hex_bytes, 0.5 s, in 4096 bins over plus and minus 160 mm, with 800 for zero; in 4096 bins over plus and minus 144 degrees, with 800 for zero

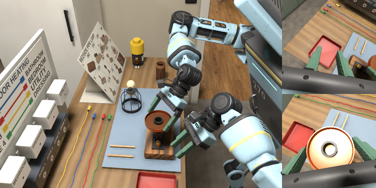R 37 742 736, -56 77 -30, -48 0 88, 107. L 88 688 543, -68 71 -18, -25 0 97, 35. Base. Camera 927, -3 64 77, 100 4 0

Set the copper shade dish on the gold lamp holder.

79D7FA87A80080080021B800800800800800800AE8800800800
